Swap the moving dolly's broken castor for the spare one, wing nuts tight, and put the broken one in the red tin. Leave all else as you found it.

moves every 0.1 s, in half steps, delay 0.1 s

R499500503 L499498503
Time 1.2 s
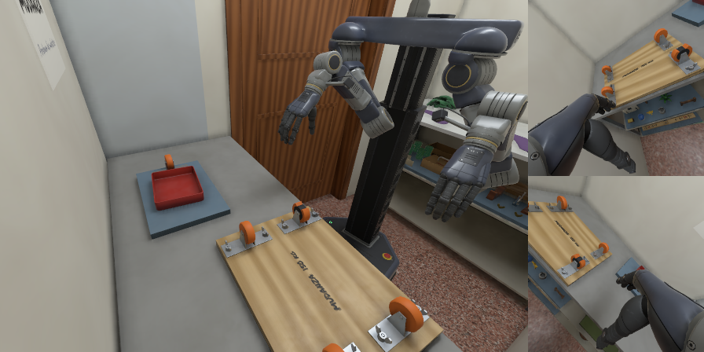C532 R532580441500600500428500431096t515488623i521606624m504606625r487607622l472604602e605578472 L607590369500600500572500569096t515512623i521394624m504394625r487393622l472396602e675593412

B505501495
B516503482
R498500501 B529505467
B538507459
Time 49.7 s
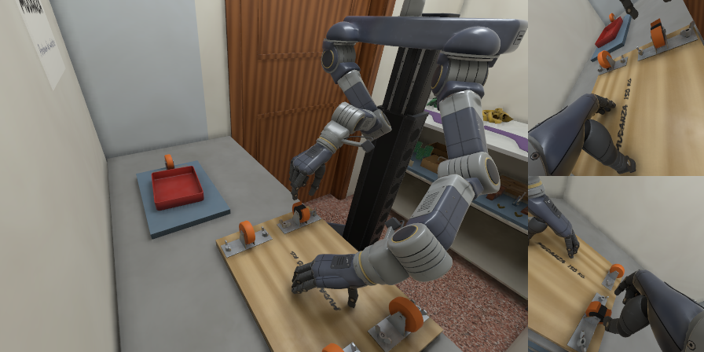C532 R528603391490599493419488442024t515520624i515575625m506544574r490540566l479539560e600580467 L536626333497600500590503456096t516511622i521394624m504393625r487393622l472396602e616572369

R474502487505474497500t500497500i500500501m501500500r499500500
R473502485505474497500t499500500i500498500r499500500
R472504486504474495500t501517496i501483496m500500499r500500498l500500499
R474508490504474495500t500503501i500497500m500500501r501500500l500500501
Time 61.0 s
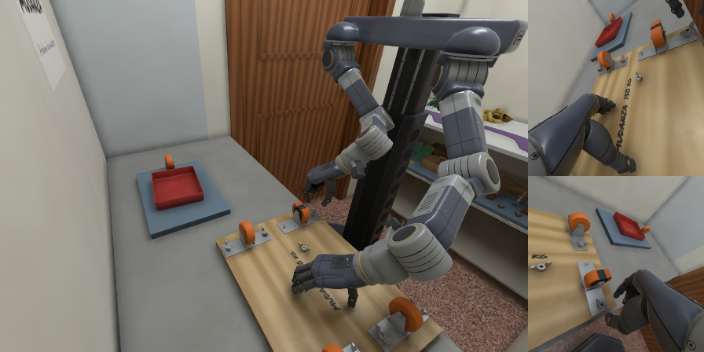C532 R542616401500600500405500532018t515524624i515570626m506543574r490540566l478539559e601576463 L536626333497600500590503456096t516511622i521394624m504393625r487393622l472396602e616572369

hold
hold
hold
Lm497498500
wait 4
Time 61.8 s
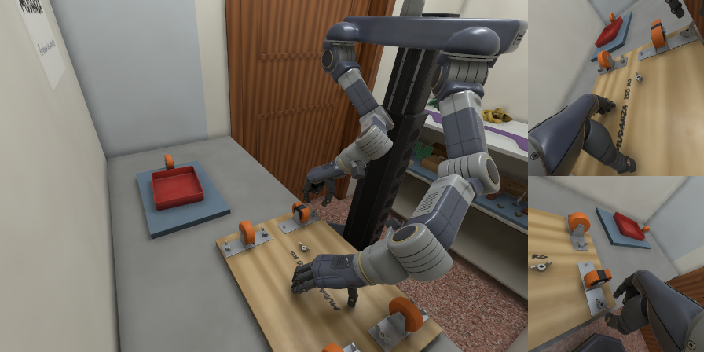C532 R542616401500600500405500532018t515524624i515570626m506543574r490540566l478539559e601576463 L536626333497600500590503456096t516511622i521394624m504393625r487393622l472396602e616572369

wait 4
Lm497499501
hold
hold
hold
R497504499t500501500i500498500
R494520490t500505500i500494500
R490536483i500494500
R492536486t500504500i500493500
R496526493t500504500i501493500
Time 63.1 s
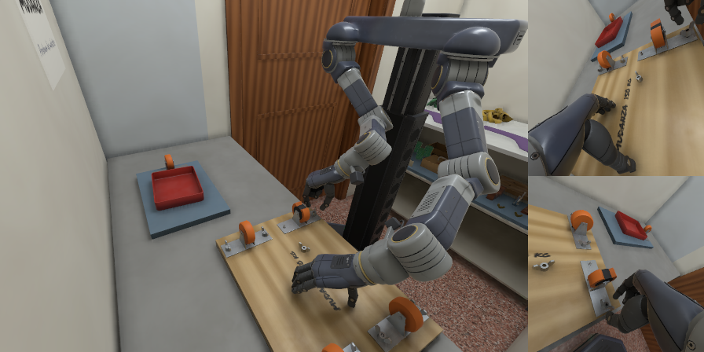C532 R542620399500600500405500532012t515527624i515566626m506543574r490540566l478539559e599576462 L536626333497600500590503456096t516511622i521394624m504393625r487393622l472396602e616572369

R499514498500500500500t500504500i501493500
Rt500504500i501493500
Rt500504500i501493500
R497500499t500504500i500498499
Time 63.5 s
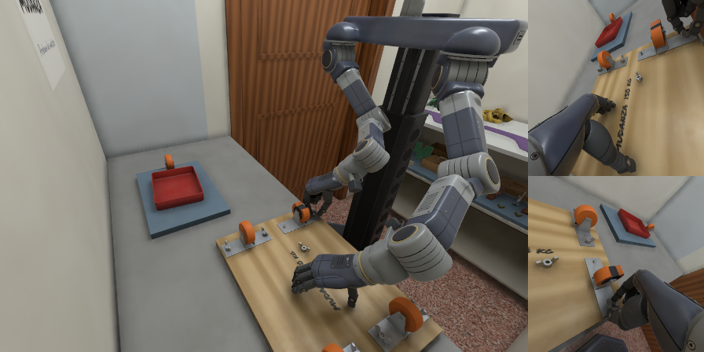C532 R541624398500600500405500532004t515532624i516559626m506543575r490540566l478539559e598576462 L536626333497600500590503456096t516511622i521394624m504393625r487393622l472396602e616572369

Rt500501500i500497499
Rt500505498i501491497m500500499
Rt501510496i503485495m500500497r500500498l501501497
Rt501514495i503482493r500500497 Lm497499502
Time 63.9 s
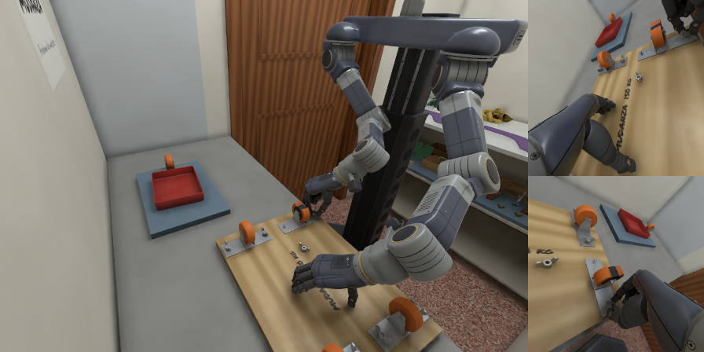C532 R541624398500600500405500532002t515533625i516558626m506543574r490540566l478539559e598576462 L536626333497600500590503456096t516511622i521394624m504393625r487393622l472396602e616572369

Ri503483494m500500497
R499500498500490500500m500500497r500500497l501500498
R499498498500482500500m500500497r500500497l500500498
R500498500500478500500t503513496m500500497l500500498e513510516
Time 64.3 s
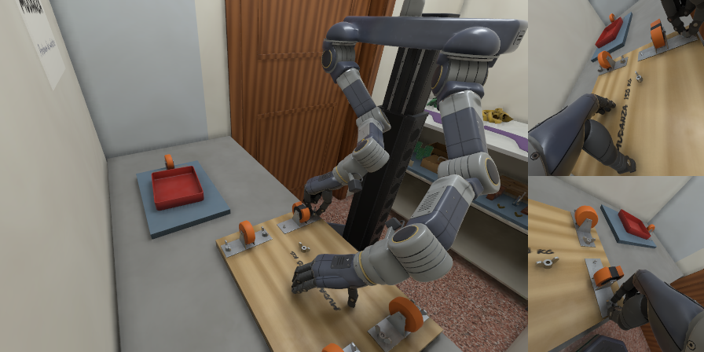C532 R541623398500600500404500530001t514534624i517556626m506543571r490540563l479540556e598577463 L536626333497600500590503456096t516511622i521394624m504394626r487393622l472396602e616572369

R500498500500478500500m500500497r500500497l500500498 Lm497499501
R500494500500482500500
R500490500500488500500m500500497r500501497l500501498
R503480494499490498500
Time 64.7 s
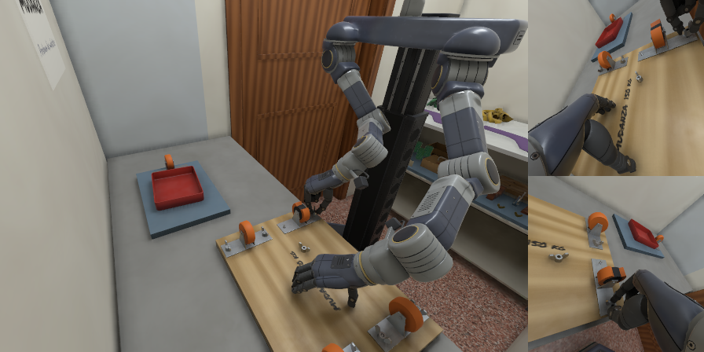C532 R541622398499600500401499514001t515534624i517556626m506543567r490540559l479540554e600580466 L536626333497600500590503456096t516511622i521394624m504394626r487393622l472396602e616572369

R510476485499490498500m500500497l500501498
R520484470500482500500
R529494457502472499500m500501498r500501499l500501499 Lm497499500
R530500451500466500500
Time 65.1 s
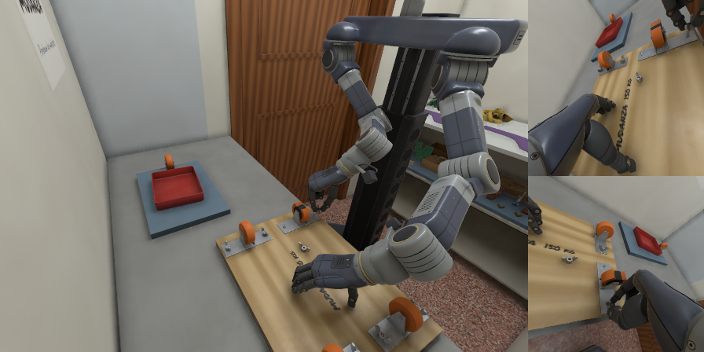C532 R545618393500600500400500501001t515534624i517556626m506544564r490541557l478541552e601578465 L536626333497600500590503456096t516511622i521394624m504394626r487393622l472396602e616572369

R526502451500466500500
R515508457500466500500t503514496r499502499e502494495
R505510463500464500500 Lm497499501
R501512465499464498500
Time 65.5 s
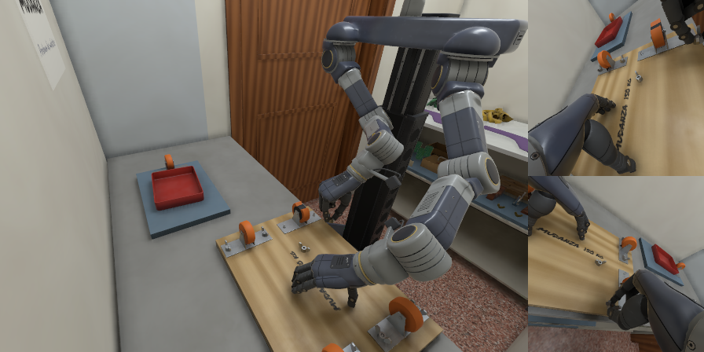C532 R550619384500600501402500479001t515534624i517556626m506545563r490542556l478542551e601577464 L536627333497600500590502456096t516511622i521394624m504393625r487393622l472396602e616572369

R500512468497468499500
R499518473497474499500 Lm497499502
R501522481500480500500
R500522491500490500500
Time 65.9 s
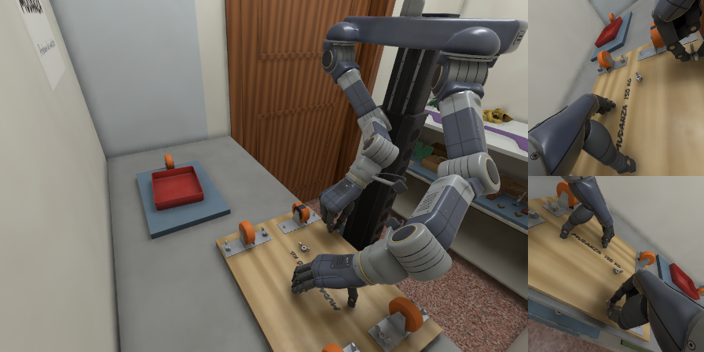C532 R550622377500600500410500456002t516533624i517556626m506545563r490543556l478542551e599578464 L536626333497600500590502456096t516511622i521394624m504393625r487393622l472396602e616572369

R498518497
R497512499
hold
hold
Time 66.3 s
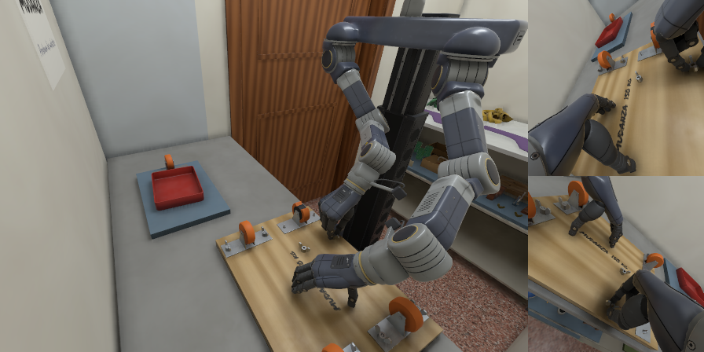C532 R551625376500600500412500452002t516533624i517555626m506545563r490543556l478542551e598578464 L536626333497600500590503456096t516511622i521394624m504394625r487393622l472396602e616572369

hold
hold
hold
Rt504514495i502485494
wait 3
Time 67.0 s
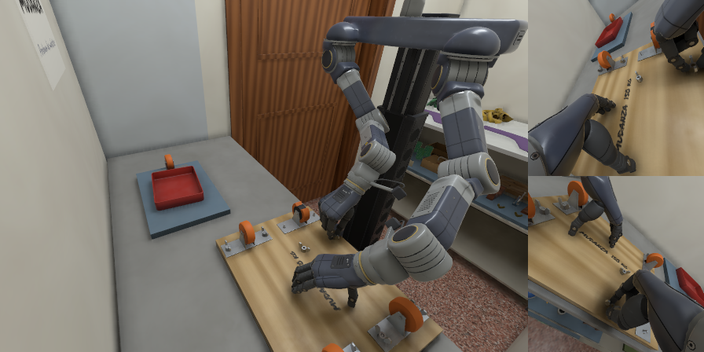C532 R551625376500600500412500452002t517533624i518555626m506545563r490543556l478542551e598579464 L536626333497600500590503456096t516511622i521394624m504394625r487393622l472396602e616572369

hold
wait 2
Rt502514496i500486494
Rt501507499i500493498
Rt500499500i501500500
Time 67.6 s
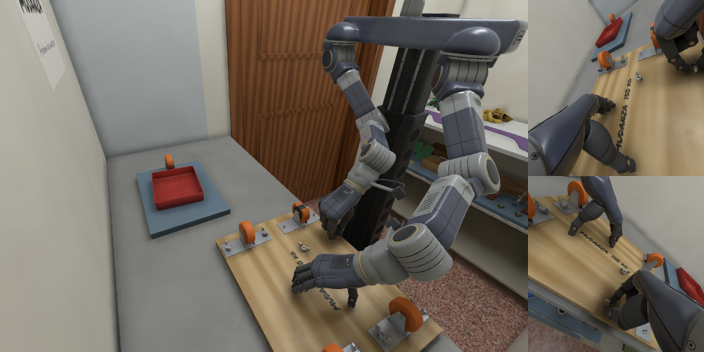C532 R551625376500600500412500452002t517533624i518555626m506545563r490543556l478542551e598579464 L536626333497600500590503456096t516511622i521394624m504394625r487393622l472396602e616572369

Rt500499500i502502500 Lm498499501
Rt500498500i501503500
Rt500497500i500504500
Rt499491500i499513500m500499503r500499502l500499502
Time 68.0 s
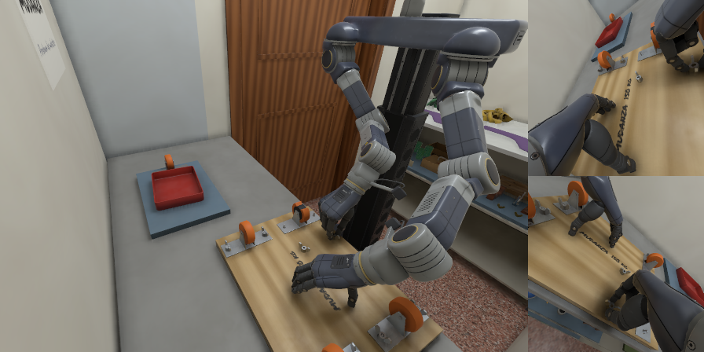C532 R551625376500600500412500452005t517530625i518557626m506545563r490543556l478542551e598579464 L536626333497600500590503456096t516511622i521394624m504394625r487393622l472396602e616572369

Rt499484500i498523499m500500506r500499504
Rt498488500i497524498m500500507r501497505l501498505
Rt499495500i497519497m500500506r500499506l501499503
Ri498502500m500500505r500500504
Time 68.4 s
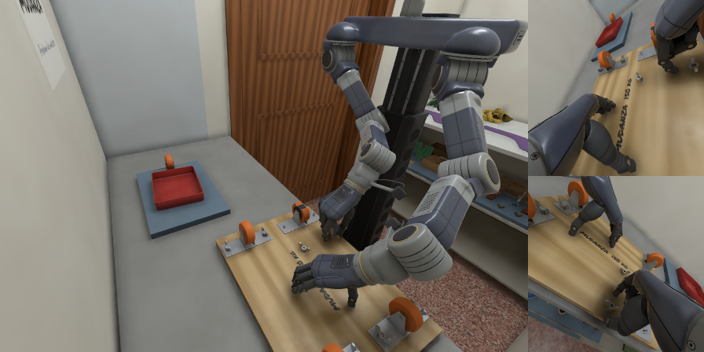C532 R551625376500600500412500452030t516517625i516580625m506544569r490541560l478540555e598579464 L536626333497600500590503456096t516511622i521394624m504394625r487393622l472396602e616572369

Ri499495501m500499504r500501504l501499503
Ri500493502m500500503r500500502
R497498499i500496501r500500502
R497496499r500499501l500500502
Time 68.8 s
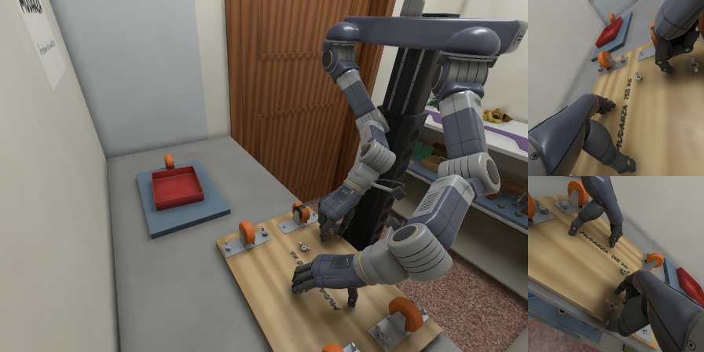C532 R551625376500600500412500452028t516518625i515578625m506543574r490541565l479539558e598579464 L536626333497600500590503456096t516511622i521394624m504394625r487393622l472396602e616572369

R497482502i500499500 Lm497499501
R497464502
R493444504
R485428506e514476488
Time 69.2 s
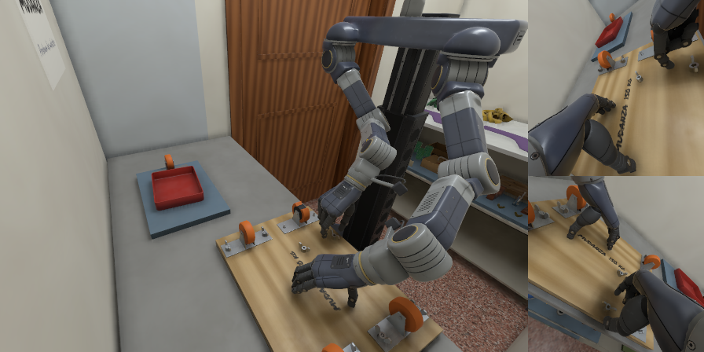C532 R550619376500600500412500452027t516518625i515577626m506544574r490540566l479539560e599577463 L536626333497600500590503456096t516511622i521394624m504394625r487393622l472396602e616572369

R472426516
R455436530
R441460542
R430484548
